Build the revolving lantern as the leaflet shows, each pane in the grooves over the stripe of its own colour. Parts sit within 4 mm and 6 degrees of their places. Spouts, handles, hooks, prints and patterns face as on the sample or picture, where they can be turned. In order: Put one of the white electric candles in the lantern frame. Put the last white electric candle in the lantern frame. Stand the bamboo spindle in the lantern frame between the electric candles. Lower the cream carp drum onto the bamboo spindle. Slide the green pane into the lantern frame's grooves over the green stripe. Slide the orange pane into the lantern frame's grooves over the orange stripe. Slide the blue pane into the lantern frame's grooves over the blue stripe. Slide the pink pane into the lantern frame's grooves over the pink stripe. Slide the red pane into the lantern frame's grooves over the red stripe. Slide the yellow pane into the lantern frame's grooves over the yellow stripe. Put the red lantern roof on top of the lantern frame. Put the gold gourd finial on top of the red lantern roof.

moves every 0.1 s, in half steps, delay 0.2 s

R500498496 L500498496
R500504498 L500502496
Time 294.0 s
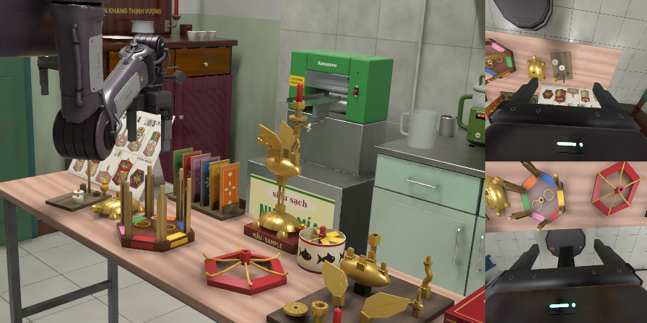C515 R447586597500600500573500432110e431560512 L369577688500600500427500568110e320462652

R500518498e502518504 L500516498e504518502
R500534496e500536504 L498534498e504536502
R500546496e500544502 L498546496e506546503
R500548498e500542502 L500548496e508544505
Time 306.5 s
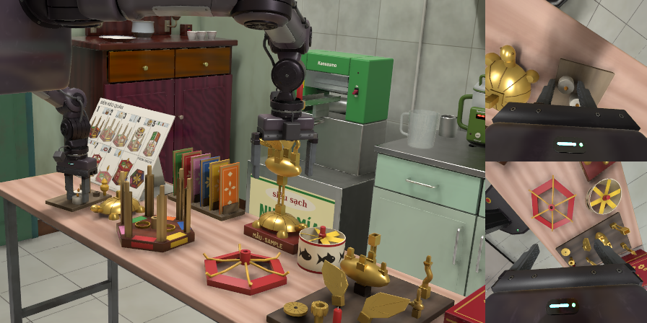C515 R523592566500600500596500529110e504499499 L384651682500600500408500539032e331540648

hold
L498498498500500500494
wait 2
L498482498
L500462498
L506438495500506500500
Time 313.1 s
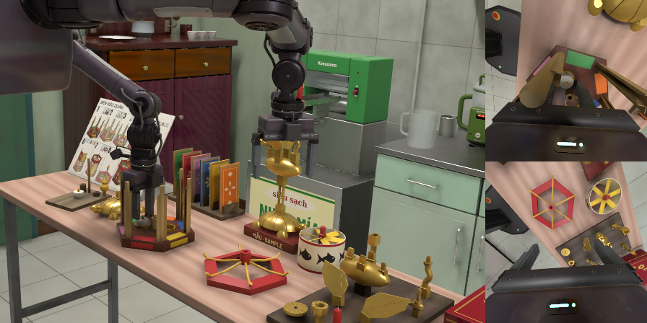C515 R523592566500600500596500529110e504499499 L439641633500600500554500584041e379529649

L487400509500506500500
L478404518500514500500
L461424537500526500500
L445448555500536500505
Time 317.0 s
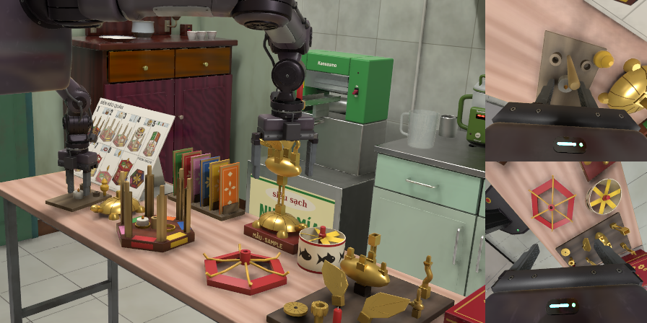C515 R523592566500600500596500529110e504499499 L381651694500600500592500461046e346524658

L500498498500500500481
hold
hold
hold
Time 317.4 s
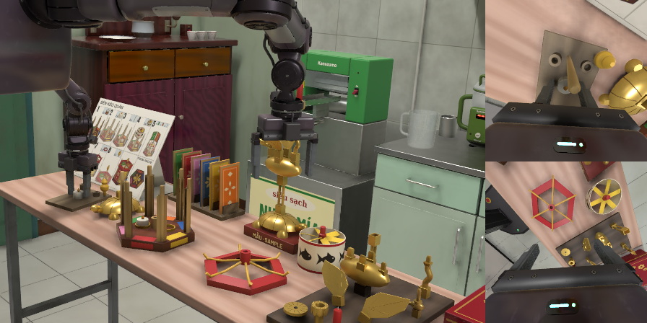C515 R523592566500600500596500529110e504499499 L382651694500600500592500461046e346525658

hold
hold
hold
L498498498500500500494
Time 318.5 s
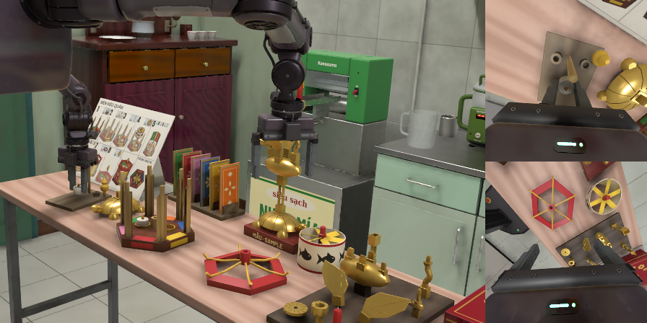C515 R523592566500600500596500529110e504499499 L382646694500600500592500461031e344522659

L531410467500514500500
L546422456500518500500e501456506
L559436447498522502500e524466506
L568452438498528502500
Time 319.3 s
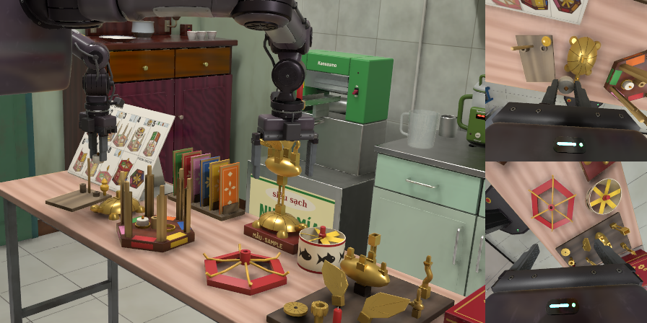C515 R523592566500600500596500529110e504499499 L405617674500600500575500434031e344505662

L572476432500530500500
L574474432500530500500e575490492
L574476432500530500500e577486487
L572476432498530500500
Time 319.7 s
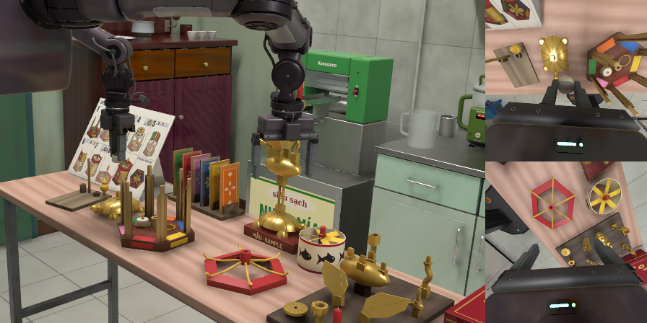C515 R523592566500600500596500529110e504499499 L421611659500600500558500418031e358503661

L572476432498530500500
L572478432500530498500
L574484432500530498500
L572504434500530500500
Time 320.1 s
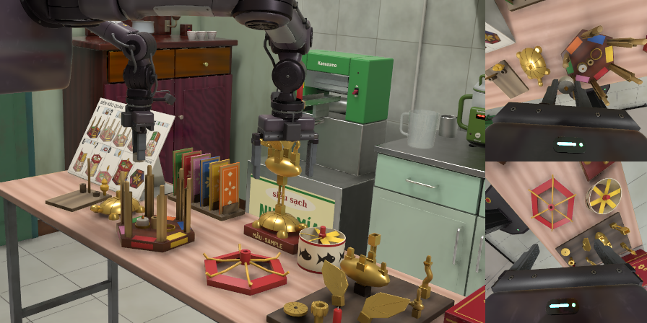C515 R523592566500600500596500529110e504499499 L436607646500600500540500408031e370502658

L566526437500528500500
L550556450500522498500
L535578467500516498500
L517590483
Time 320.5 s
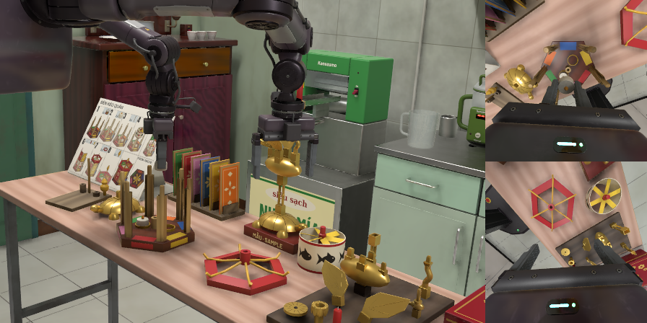C515 R523592566500600500596500529110e504499499 L452610632499600500519500402031e387504650

L505586494500504498500
L496566500
L496542500
L496520500
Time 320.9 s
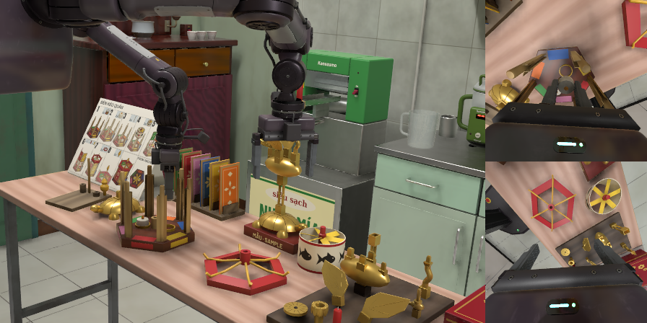C515 R523592566500600500596500529110e504499499 L456629629500600500513500401031e396515642

hold
hold
L496498500
hold
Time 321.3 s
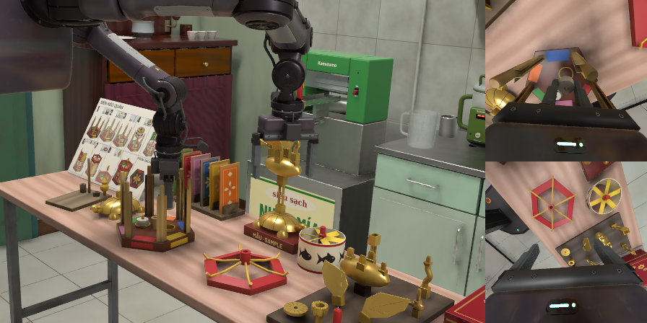C515 R523592566500600500596500529110e504499499 L456633629500600500513500401031e397519640

hold
hold
L494498501
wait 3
L498514500
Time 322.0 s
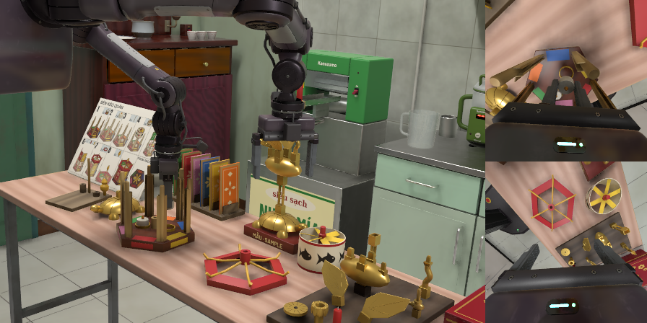C515 R523592566500600500596500529110e504499499 L455633629500600500513500401031e396519641

L498532498
L498548498
L498552500
L496542500
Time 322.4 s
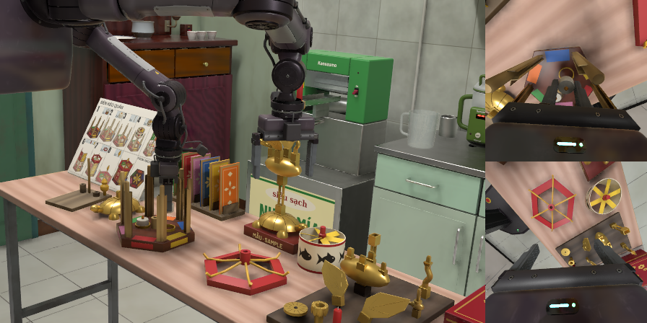C515 R523592566500600500596500529110e504499499 L456638629500600500513500401031e398523638

L496526500
L496518500
L496514500
L498508500
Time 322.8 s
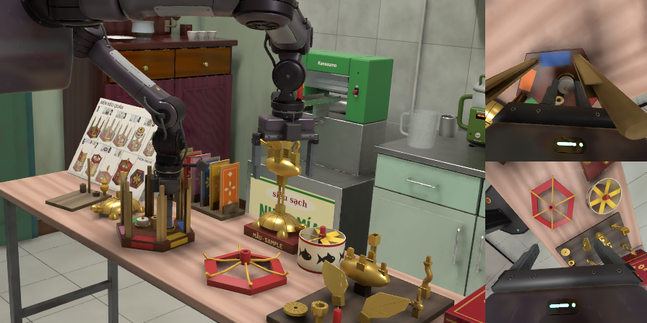C515 R523592566500600500596500529110e504499499 L456647629500600500513500401031e399528634

hold
hold
hold
L498498500
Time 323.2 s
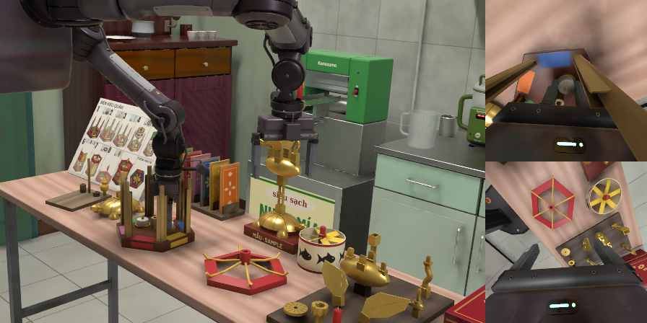C515 R523592566500600500596500529110e504499499 L456648629500600500513500401031e399529633

hold
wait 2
L496498500500500500511
hold
hold
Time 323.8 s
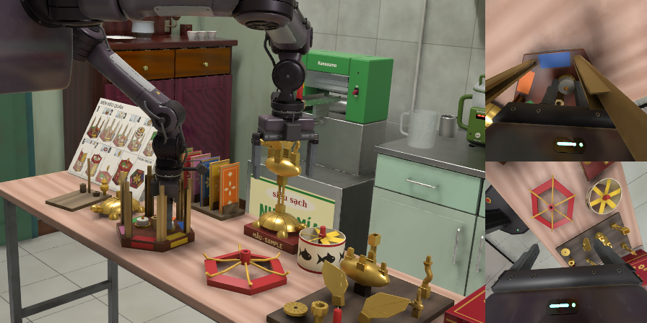C515 R523592566500600500596500529110e504499499 L456648629500600500513500401031e399529633

hold
hold
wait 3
L498484500
L498468500
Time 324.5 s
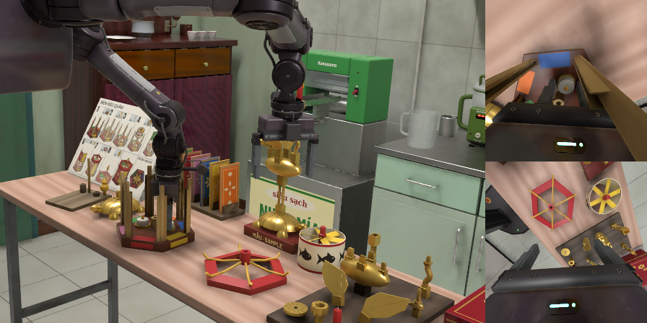C515 R523592566500600500596500529110e504499499 L456648629500600500513500401042e399529633

L496444500
L494424499
L492408503
L483404507500498500500
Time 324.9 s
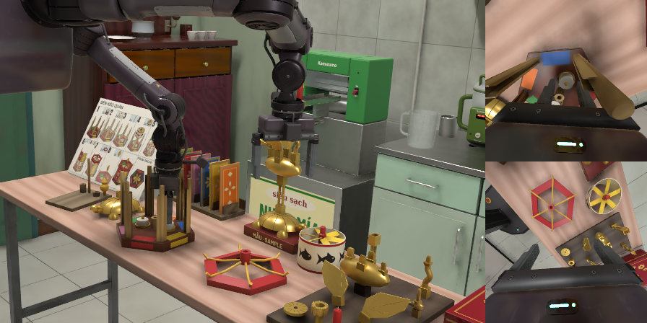C515 R523592566500600500596500529110e504499499 L456642629500600500513500401042e398525637

L471408516
L456418524500496502500
L441432535
L428448544500494500500
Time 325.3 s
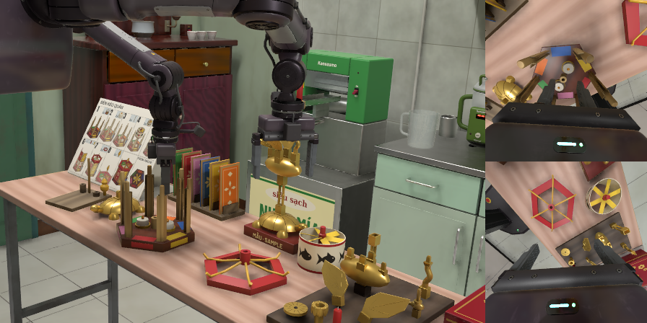C515 R523592566500600500596500529110e504499499 L453621631500600500514500401042e391512647

L419468549500494500500
L417480551500494500500
L415488551498494500500e423480528
L413492551498494500500
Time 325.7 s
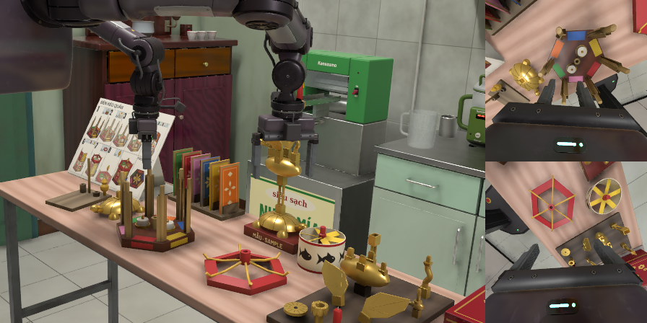C515 R523592566500600500596500529110e504499499 L438610640500600501518501402042e375503656

L413492551500492502500
L415498551500494502500
L430516544500496500500
L443538533500496500500
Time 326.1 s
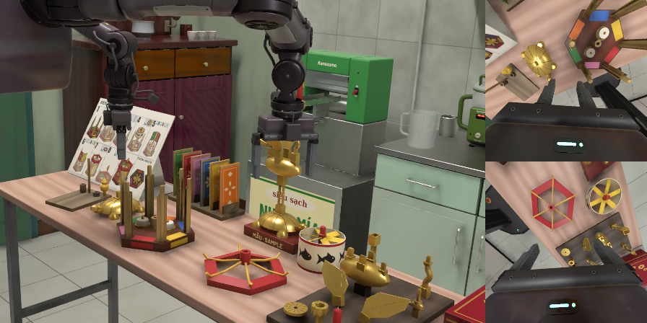C515 R523592566500600500596500529110e504499499 L420608651500600500523500403042e357500661

L466542519
L487534507502498500500
L498518500
hold
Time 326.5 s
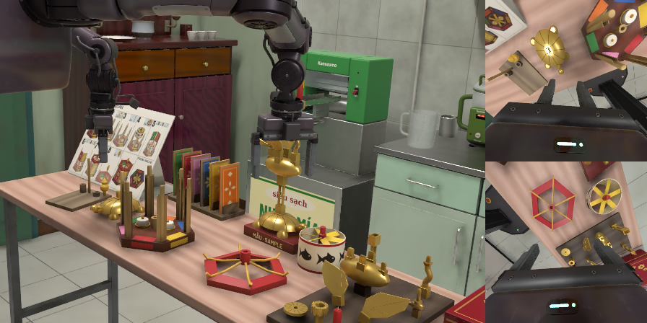C515 R523592566500600500596500529110e504499499 L408614659500600500526500403042e346502662

hold
L498498498
hold
B506503501
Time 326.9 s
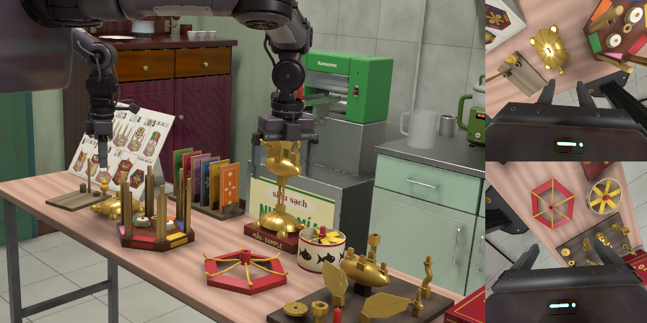C515 R523592566500600500596500529110e504499499 L408616659500600501526501403042e347503662

B515508503
B526514505
L499506508498500500500 B534518506
B539520507
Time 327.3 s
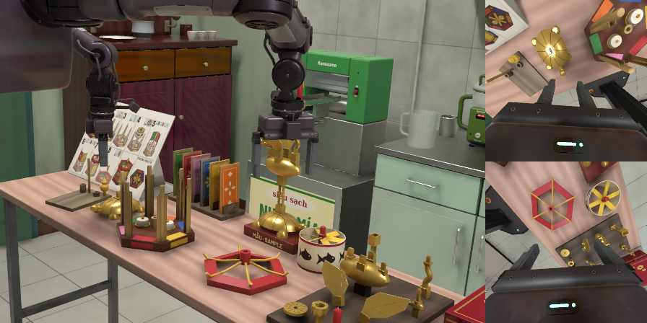C515 R524592570500600501596500529110e506499507 L408616662500600501527501404042e348503668

B539521507
B537520507
B531516505
B522511504
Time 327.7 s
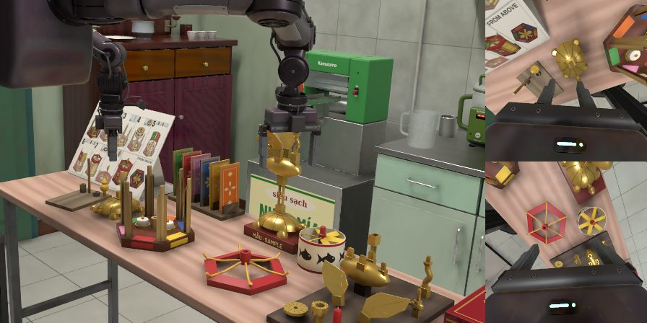C515 R529593594500600500595500531110e511499528 L411617683500600500529500404042e350503686

B511506502
hold
hold
hold
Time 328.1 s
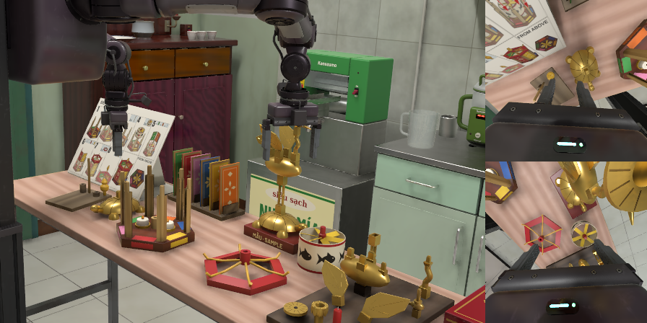C515 R530592604500600500595500532110e513498535 L411617692500600500530500405042e350503692

hold
hold
hold
hold
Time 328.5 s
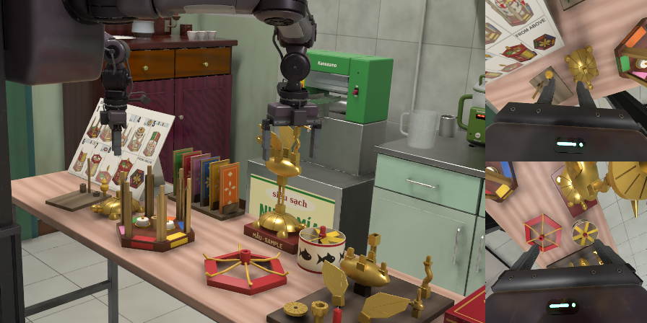C515 R530592602500600500595500532110e513499535 L411616691500600500530500404042e351503692

hold
hold
hold
L485500507500498500484
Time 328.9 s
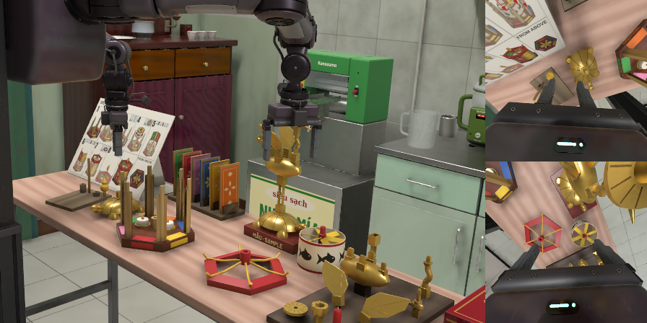C515 R530592603500600500595500532110e513499535 L411617692500600500530500404042e351503692

L468504517500494500500
L445508529500490500500e456508496
L426510540500486500500e433516490
L418508545500484500500e435510488
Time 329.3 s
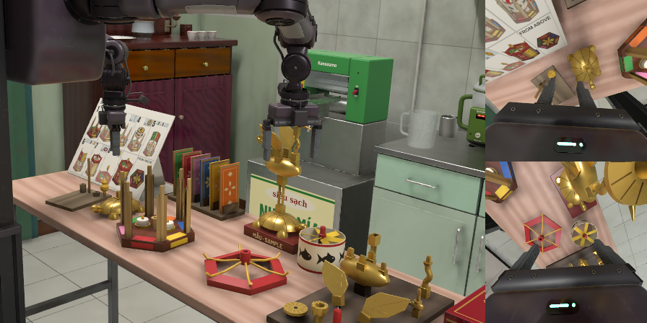C515 R530592603500600500595500532110e513499535 L407617694500600500532500405042e345504692

L420508543500484500500
L439508533500488500500
L462504521500492500500
L481502508
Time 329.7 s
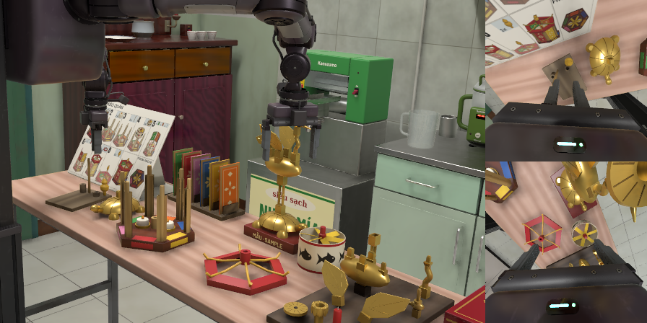C515 R530592603500600500595500532110e513499535 L390619703500600500543500410026e331505689

L494498501
hold
hold
hold
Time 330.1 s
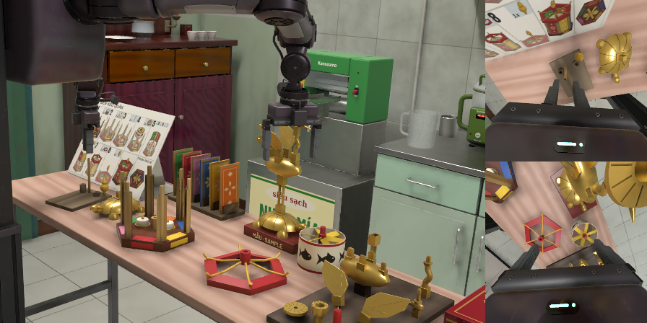C515 R530592603500600500595500532110e513499535 L387620705500600500545500411026e330505688

hold
hold
L502500498
hold
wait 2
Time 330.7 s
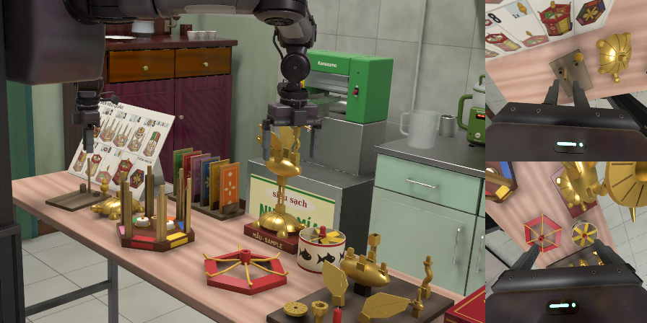C515 R530592603500600500595500532110e513499535 L387620705500600500545500411026e330505688

L498512500
L498528504
L498538504
L500538502502500498500
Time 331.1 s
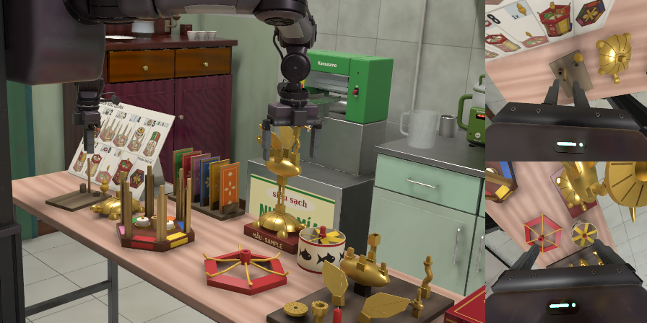C515 R530592603500600500595500532110e513499535 L387621706500600500545500411026e331505688

L500536498
L498528498
L498514498
L498504498
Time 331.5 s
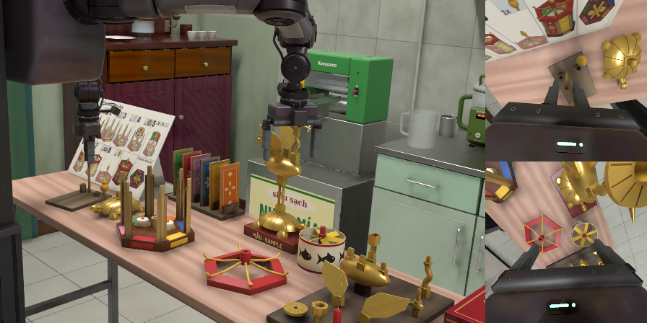C515 R530592603500600500595500532110e513499535 L387631706500600500545500411026e335510689

hold
L500498500500500500474
hold
hold
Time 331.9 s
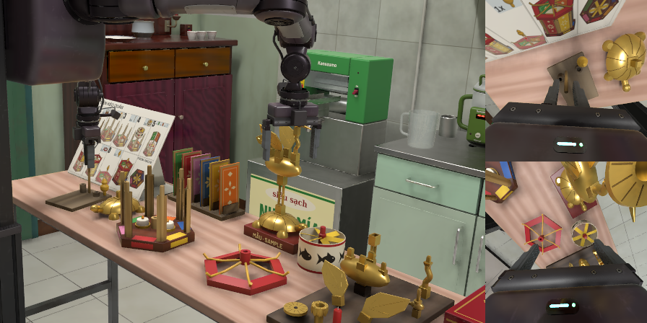C515 R530592603500600500595500532110e513499535 L387632706500600501545500411026e335510689

L498498498
hold
hold
hold
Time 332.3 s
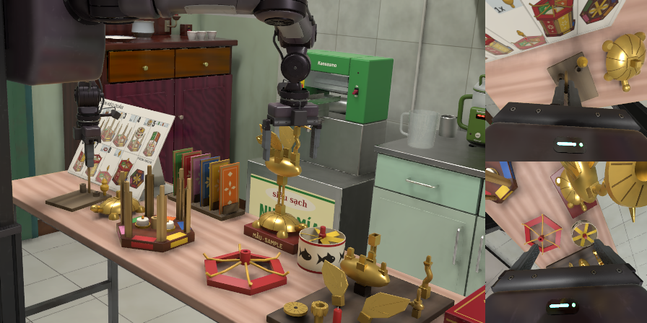C515 R530592603500600500595500532110e513499535 L387632706500600500545500411006e335510689

hold
L500482498
L500460498
L498434496
L503416490500498500500
L516412473500494500500e488466499
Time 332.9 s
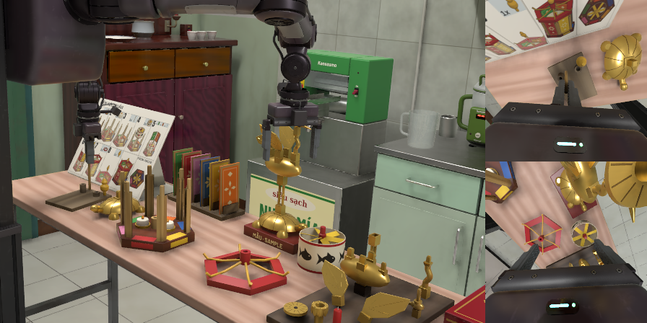C515 R530592603500600500595500532110e513499535 L387626706500600501545500411006e331507688

L534420455500492500500
L550440436498488502500
L559462423498484502500
L563474417500484500500
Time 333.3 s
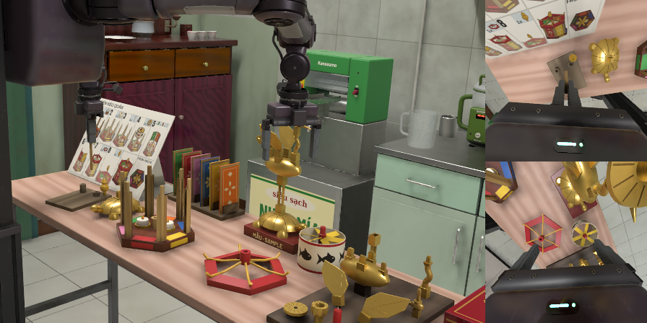C515 R530592603500600500595500532110e513499535 L391610701501600501548500413006e328502688

L564478415500484500500
L564476415500482500500
L564476415500482500500e583496513
L562476415498484500500e588496506
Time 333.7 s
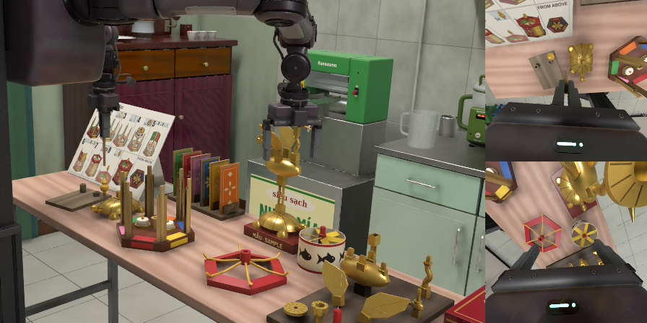C515 R530592603500600500595500532110e513499535 L407602682500600501560500420006e343501691

L561476417498484500500e588498502
L563478417500482498500e595500494
Re502500504 L563478417500482498500e602482487
L563476417498484500500e604478477
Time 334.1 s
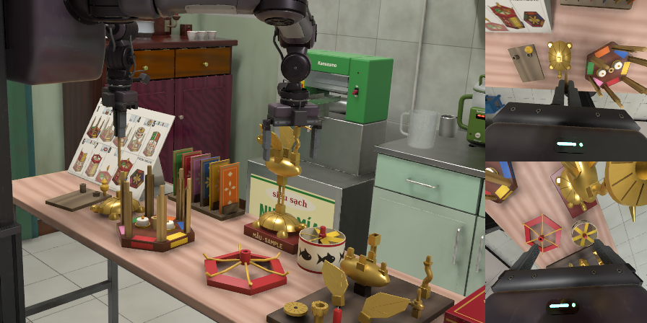C515 R530592603500600500595500532110e513499535 L420598666500600500568500427006e357501692

L561480417498484500500e605472467
L561494417500482500500e602488461
L559510421500482498500e592510458
L550542432500486498500
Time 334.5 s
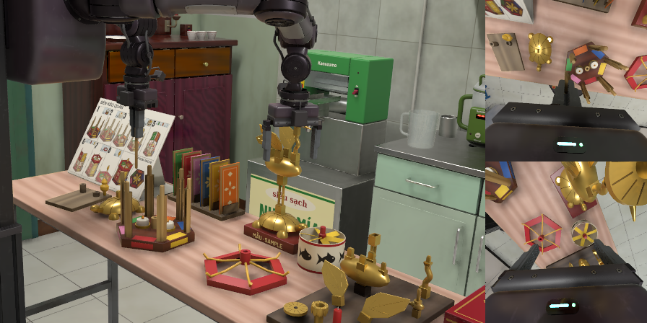C515 R530592603500600500595500532110e513499535 L434593648500600500577500436006e379496688

L539568449500490498500
L521588468500494500500
L509588485e520566480
L500570496500498498500
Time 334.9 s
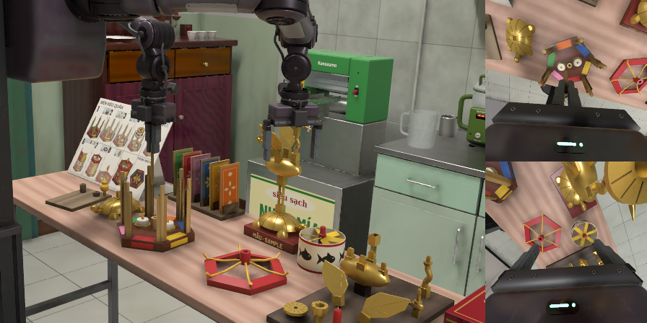C515 R530592603500600500595500532110e513498535 L446602633500600501584500445006e397502679

L496546502
L498520500
L496506500
hold
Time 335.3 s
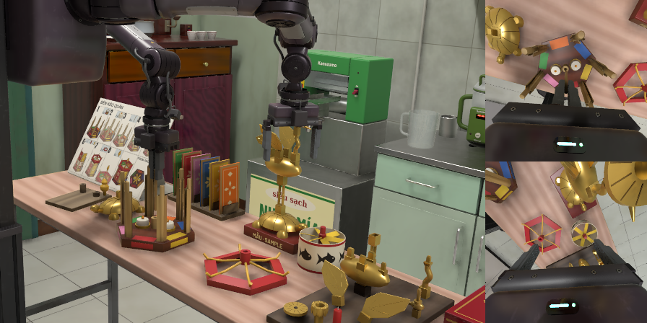C515 R530592603500600500595500532110e513499535 L448617631500600501585500447006e400513675

hold
hold
hold
hold
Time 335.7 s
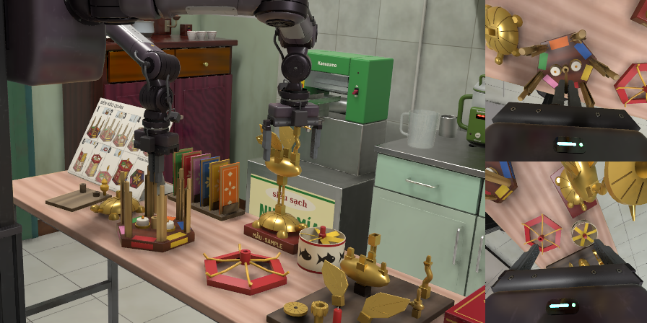C515 R530592603500600500595500532110e513499535 L448618631500600501585500447006e400514675

L496498502
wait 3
L496504500
L496510500498500500500
L496512500
